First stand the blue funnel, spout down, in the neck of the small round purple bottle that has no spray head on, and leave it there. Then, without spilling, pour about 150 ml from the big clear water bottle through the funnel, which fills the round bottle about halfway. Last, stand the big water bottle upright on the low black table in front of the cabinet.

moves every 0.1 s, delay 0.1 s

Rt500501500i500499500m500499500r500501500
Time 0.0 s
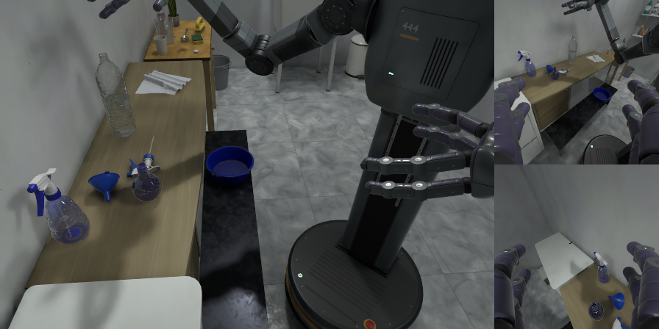C542 R433556448463531412413523544151t522413676i522587676m478587676r478413676e516622527 L564586353432532566568492573151t522588676i522412676m478412676r478588676e681633347

R500502499500501498500t500509500i500491500m500491500r500509500
R498506498500503496500t500512500i500488500m500488500r500512500
R496511496500506493500t500511500i500489500m500489500r500511500
R495516494500508489500t500507499i500490499m500490499r500510499
R494519493500510487500t500505500i500496500m500496500r500504500
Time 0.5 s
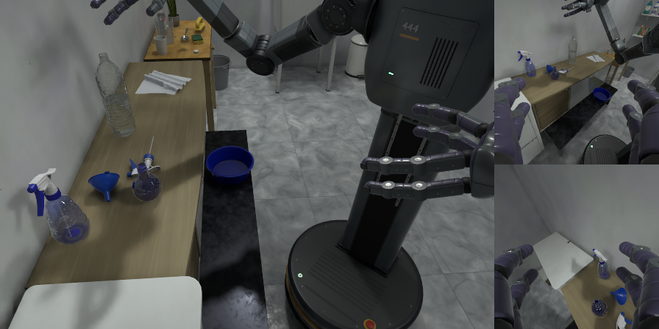C542 R432560447460534415419530550130t522426676i522574676m478574676r478426676e517622528 L564586353432532566568492573151t522588676i522412676m478412676r478588676e681633347

R493521493500511486500t500505500i500496500m500496500r500504500
R493522493500511486500t500499501i500493501m500493501r500507501
R493521493500511486500t500512502i500473501m500473501r500527501
R493521493500511486500t500503500i500499500m500499500r500501500
R493521493500511486500t500512500i500488500m500488500r500512500
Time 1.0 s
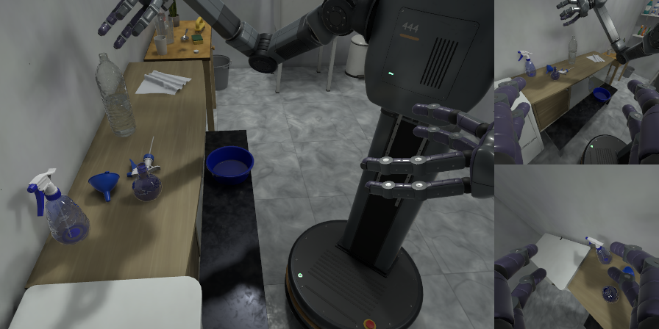C542 R428572444454545423441549564102t522435678i522556677m478556677r478444677e518621530 L564586353432532566568492573151t522588676i522412676m478412676r478588676e681633347

R492521493500511486500t500496499i500513499m500513499r500487499
R492522493500511485500t500496499
R492522493500511485500i500511499m500511499r500489499
R493521493500511486500
R493520493500511486500
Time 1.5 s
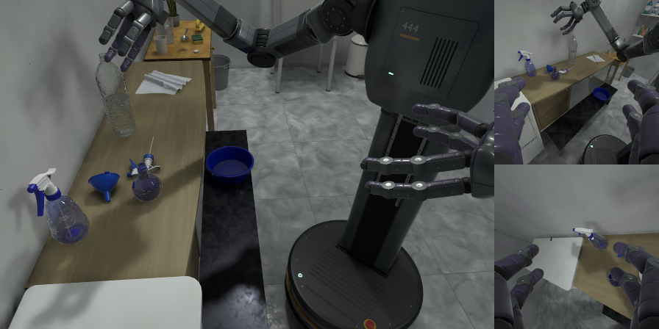C542 R423584440454558433471562573115t522433676i522567676m478567676r478433676e517618532 L564586353432532566568492573151t522588676i522412676m478412676r478588676e681633347

R492521493500510486500
R492521492500510486500
R492521492500511486500
R492521493500511486500
R492521493500511486500
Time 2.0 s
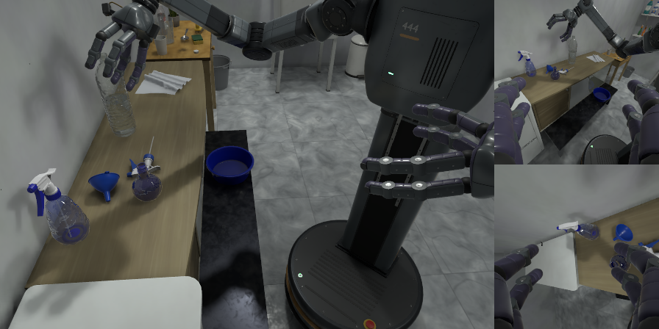C542 R419596436458570442504566575115t522433676i522567676m478567676r478433676e512612533 L564586353432532566568492573151t522588676i522412676m478412676r478588676e681633347

R492522493499511486500
R492522493499511486500
R491523493500511486500
R490524494500510486500
R490525495500510486500
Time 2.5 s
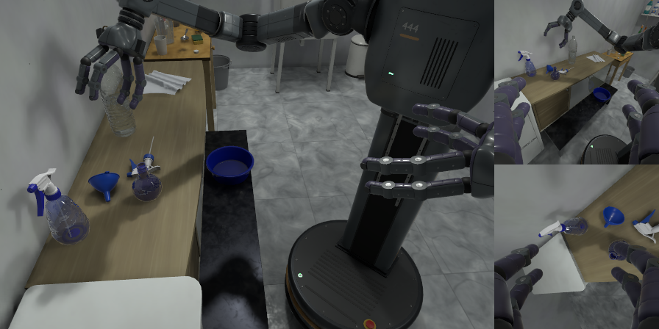C542 R415609432468580449537560571115t522433676i522567676m478567676r478433676e506604531 L564586353432532566567492573151t522588676i522412676m478412676r478588676e681633347

R489527495500511486500
R488530495499511486500
R487533497499511486500e490495489
R486538499499511486500e490501486
R484542500499510487500e491506483
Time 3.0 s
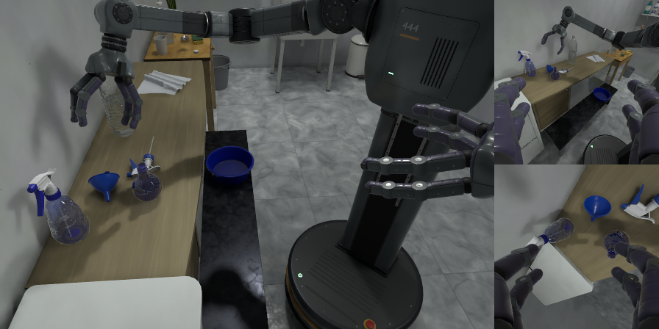C542 R409626430481587454566546560116t522433676i522567676m478567676r478433676e500598527 L564586353432532566567492573151t522588676i522412676m478412676r478588676e681633347

R482546502500509489500e492512480
R481547504500508490500
R482547505500507492500
R484543506500506493500
R487535505500505495500
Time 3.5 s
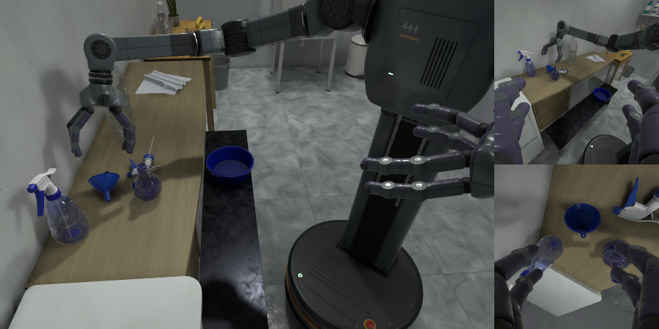C542 R399651432493589456582530548116t522433676i522567676m478567676r478433676e495603516 L564586353432532566567492573151t522588676i522412676m478412676r478588676e681633347

R491525503500504497500
R495513502500502499500
R499505501
R500500500
hold
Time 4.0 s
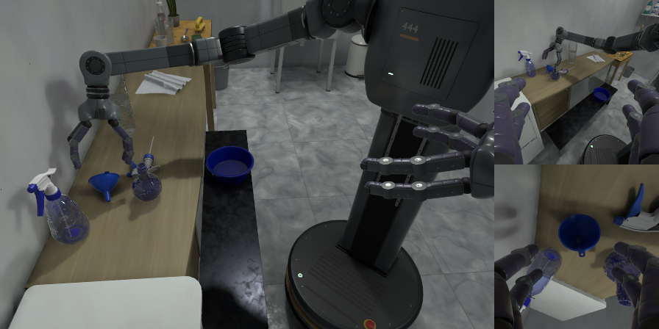C542 R396661433495590456586526545116t522433676i522567676m478567676r478433676e494606510 L564586353432532566568492573151t522588676i522412676m478412676r478588676e681633347

Rt500502500
R499505501t500512500i500492500m500492500r500508500
R497513501t500514500i500489500m500489500r500511500
R496520501t500509500i500489500m500489500r500511500
R494523501500501500500t500504500i500490500m500490500r500510500
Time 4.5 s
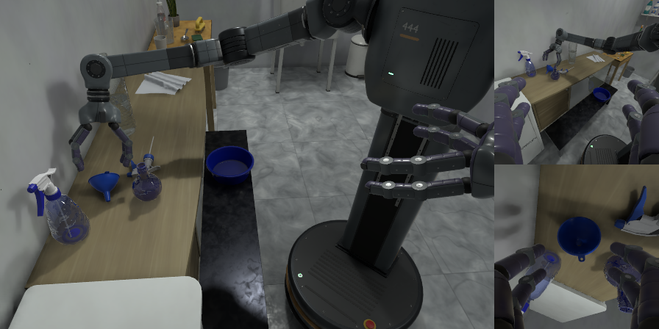C542 R395665434495590456585526545095t522445676i522559676m478559676r478441676e494607509 L564586353432532566568492573151t522588676i522412676m478412676r478588676e681633347

R494525501i500496500m500496500r500504500
R494526502500501500500t500499500i500500499m500500499r500500499
R495523502t500497500i500494500m500494500r500506500
R496519501t500499500i500498500m500498500r500502500
R498513501t500502500i500497500m500497500r500503500
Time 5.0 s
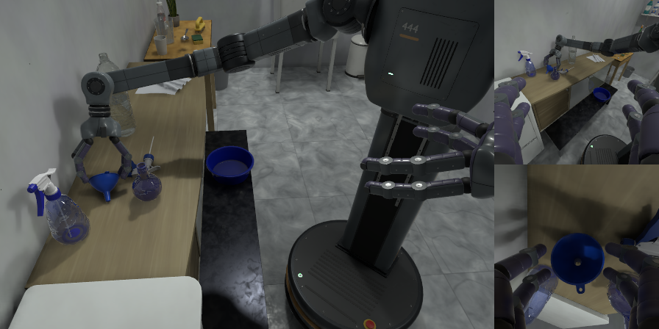C542 R392678435495590456586526544088t522444676i522552676m478552676r478448676e493610504 L564586353432532566568492573151t522588676i522412676m478412676r478588676e681633347

R499505500t500507500i500493500m500493500r500507500
Rt500501500i500499500m500499500r500501500
Rt500501500i500502500m500502500r500498500
Rt500501500i500499500m500499500r500501500
Rt500510500i500489500m500489500r500511500
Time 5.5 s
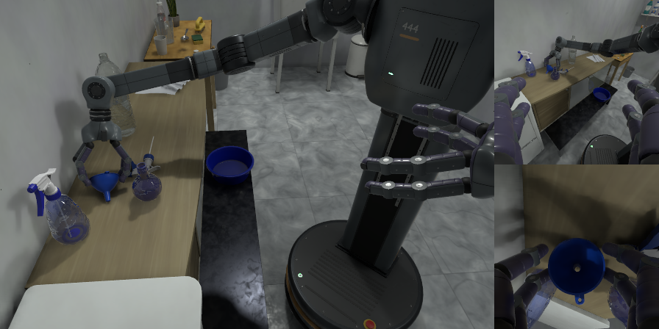C542 R392680435495590456586526544082t522448676i522550676m478550676r478450676e493611502 L564586353432532566568492573151t522588676i522412676m478412676r478588676e681633347

Rt500512500
Rt500512500i500488500m500488500r500512500
Rt500512500i500495500m500499500r500497500
Rt500505500i500499500m500501500
hold
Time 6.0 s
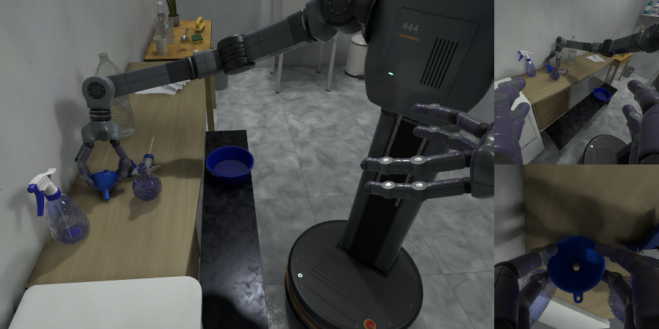C542 R391680435495590456586526544056t522463676i522538676m478540676r478458676e493611502 L564586353432532566568492573151t522588676i522412676m478412676r478588676e681633347

Rt500504499i500494499m500493499r500508499
Rt500507498i500489498m500488498r500514498
Rt500510497i500485497m500485497r500516497
hold
Ri500486497
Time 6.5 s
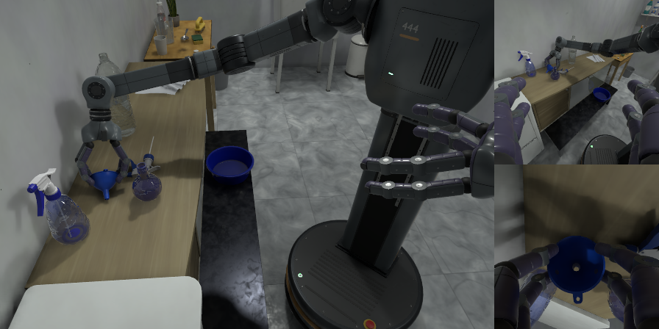C542 R391680435495590456586526544054t522464676i522537676m478537676r478462675e493611502 L564586353432532566568492573151t522588676i522412676m478412676r478588676e681633347

hold
hold
R501493500501497501500
R502484499502494502500
R504472498503489502500e497492501
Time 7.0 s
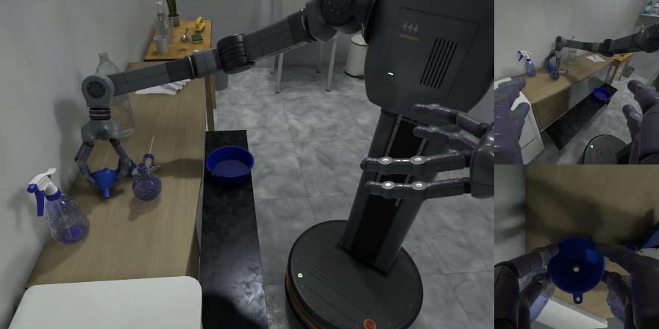C542 R392678435495590457584527546053t522465676i522537676m478537675r478462675e493610503 L564586353432532566568492573151t522588676i522412676m478412676r478588676e681633347

R507465498504485502500
R507460498504484503500
R506458498504483504500
R507459498505482504500
R508459498505482504500
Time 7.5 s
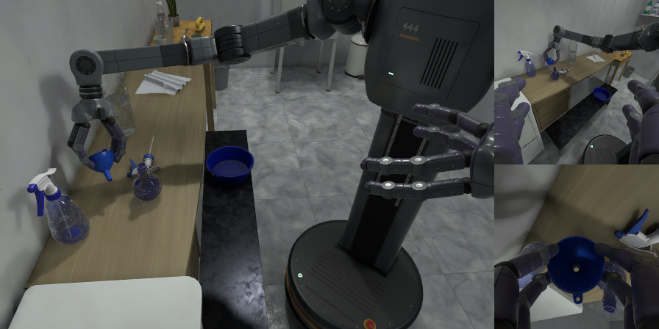C542 R395658434500593463566528570053t522465676i522537676m478537675r478462675e491604504 L564586353432532566568492573151t522588676i522412676m478412676r478588676e681633347

R510462496506483505500
R511465496506484507500
R514472496507486509500
R515476496507488510500e503493514
R517482496507489511500
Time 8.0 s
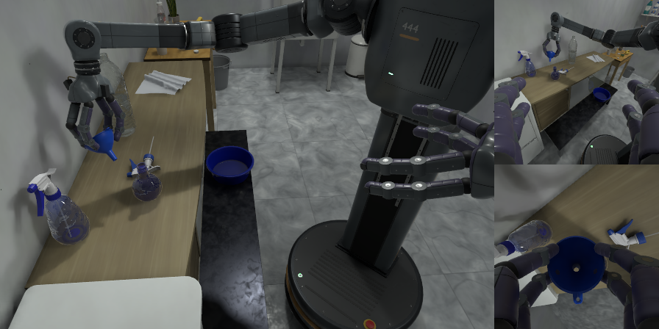C542 R401640432496597475539525589053t522465676i522537676m478537675r478462675e489596508 L564586353432532566568492573151t522588676i522412676m478412676r478588676e681633347

R518486495507490513500
R519491495508491514500
R520495495507492515500
R521498495506493515500
R521500495506494515500
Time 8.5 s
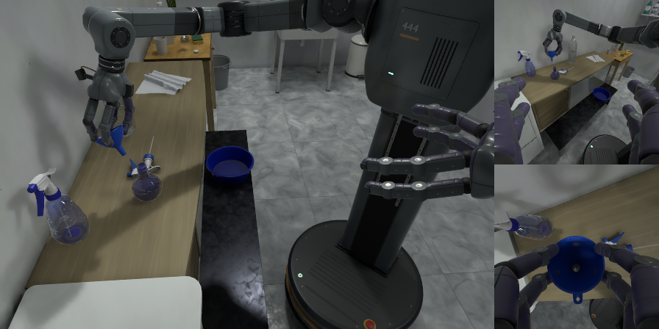C542 R410634430473595486516519597053t522465676i522537676m478537675r478462675e492589520 L564586353432532566568492573151t522588676i522412676m478412676r478588676e681633347

R521501495507495516500
R521502494507495516500
R521503494506494516500
R521503495506494515500
R520502496506495514500
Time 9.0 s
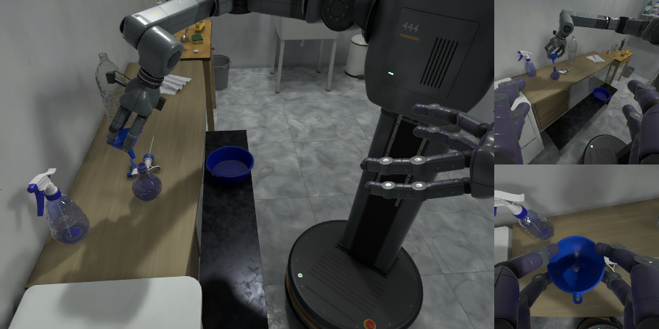C542 R421635428446584493502509600053t522465676i522537676m478536675r478462675e496573530 L564586353432532566568492573151t522588676i522412676m478412676r478588676e681633347

R517502496505496513500
R513502497504497510500
R509501498503498507500
R504500499502499504500
hold
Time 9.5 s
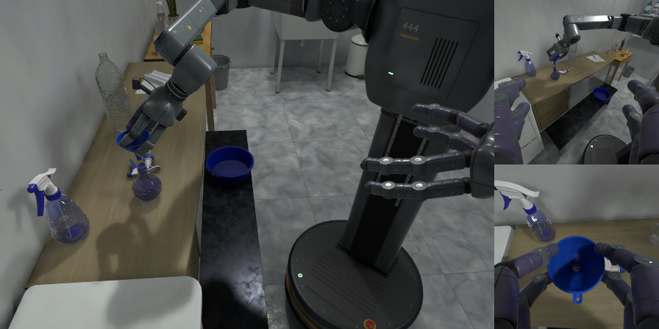C542 R428636426431573496495501600053t522465676i522537676m478536675r478462675e496568531 L564586353432532566568492573151t522588676i522412676m478412676r478588676e681633347

hold
R500504500501500500500
R500509500
R500512500502500501500
R500512500
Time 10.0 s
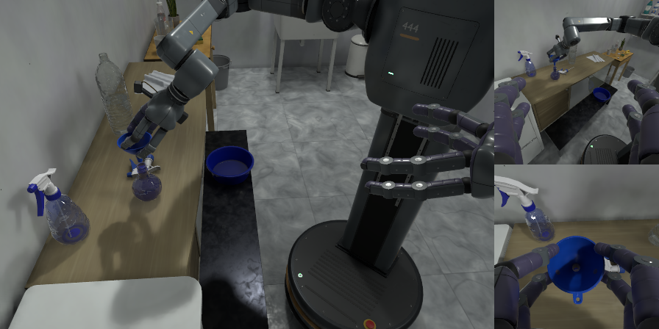C542 R427638426431572497494499600053t522465676i522537676m478536675r478462675e496571531 L564586353432532566568492573151t522588676i522412676m478412676r478588676e681633347

R501513500
R500512500501500500500
R501512500
R500511500
R500510500
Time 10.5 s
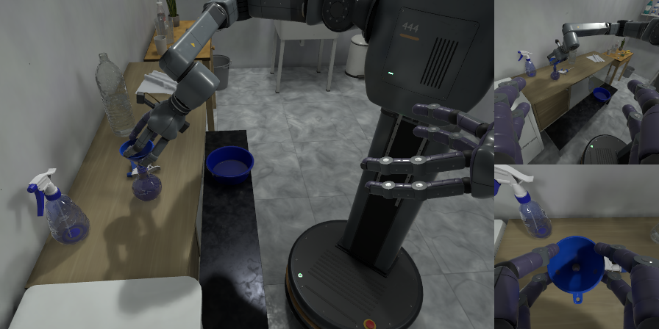C542 R428645426430572498494497600053t522465676i522537676m478536675r478462675e496577529 L564586353432532566568492573151t522588676i522412676m478412676r478588676e681633347

R500509500
R501506500
hold
hold
hold
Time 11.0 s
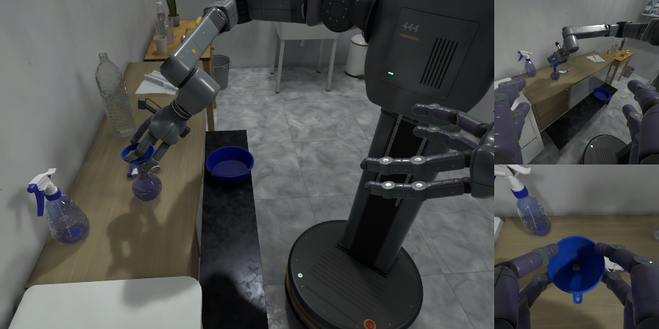C542 R428648426430572498494497600053t522465676i522537676m478536675r478462675e496579529 L564586353432532566568492573151t522588676i522412676m478412676r478588676e681633347

Rt500504499i500491498m500493499r500507499
Rt500488502i500508501m500509502r500491502
Rt500470502i500528501m500528502r500473502
Rt500468500i500535500m500534500r500468500
Rt500476498
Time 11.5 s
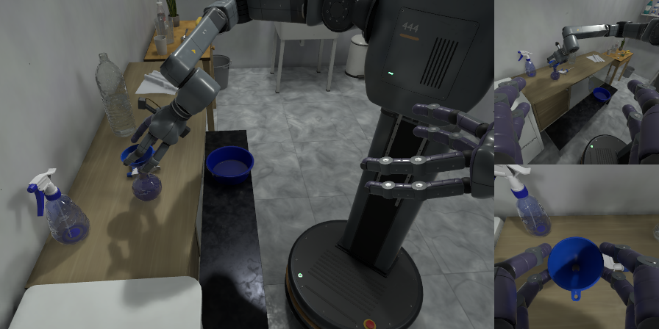C542 R428648426430572498494497600089t523445678i522553678m478553678r478446678e496579529 L564586353432532566568492573151t522588676i522412676m478412676r478588676e681633347

hold
hold
Rr500498500
Rm500501500
hold
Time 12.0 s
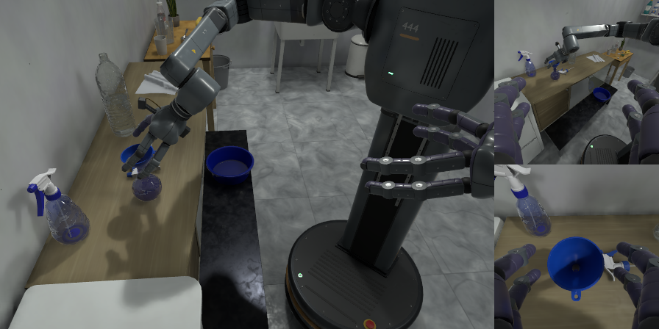C542 R428648426430572498494497600124t523428676i522571676m478571676r478429676e496579529 L564586353432532566568492573151t522588676i522412676m478412676r478588676e681633347

hold
hold
R501495500
R503486500
R506473501499500500500
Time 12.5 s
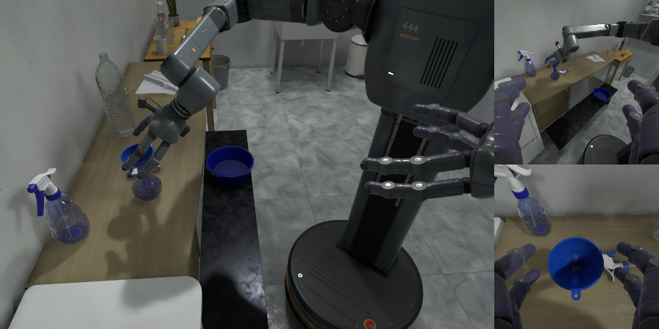C542 R428647426430572498494497600124t523428676i522571676m478571676r478428676e496579529 L564586353432532566568492573151t522588676i522412676m478412676r478588676e681633347

R508461502498499500500
R507462503497498500500
R505475505494497500500
R502486508492497500500e517443506
R501489509492497499500e521456511
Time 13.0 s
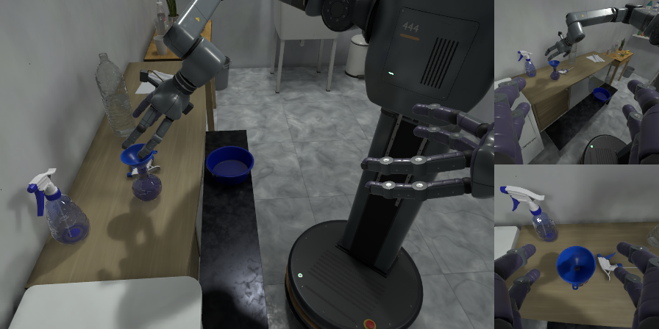C542 R431631427430571491491504600124t523428676i522571676m478571676r478428676e499555532 L564586353432532566568492573151t522588676i522412676m478412676r478588676e681633347

R500491511490496499500e525463512
R499493515487495500500e531462514
R498494518484493500500e536466517
R499496518483492499500e536474517
R498497519482493499500e532481514
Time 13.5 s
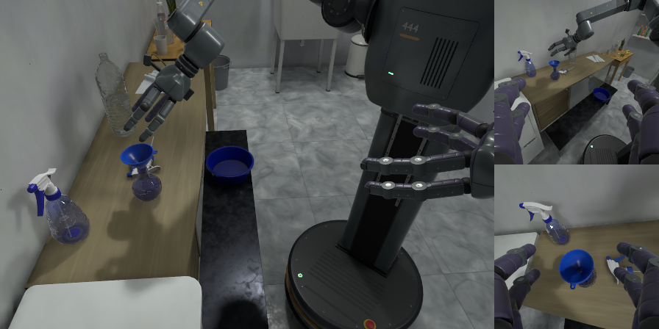C542 R431626434432566468482527594124t523428676i522571676m478571676r478428676e513534539 L564586353432532566568492573151t522588676i522412676m478412676r478588676e681633347

R497498518482493500500
R497498518483493500500
R498499518483493499500
R497499518483493499500
R498499518482493500500
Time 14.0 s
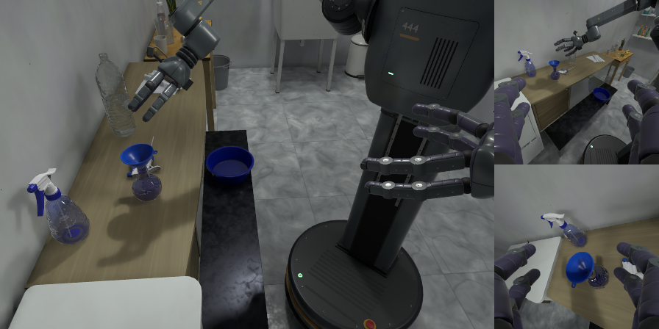C542 R430625443439551440471556577124t523428676i522571676m478571676r478428676e528529546 L564586353432532566568492573151t522588676i522412676m478412676r478588676e681633347

R497499518482494499500
R497500518482495498500
R497501518482495498500
R497502518482496497500
R497502519482496496500
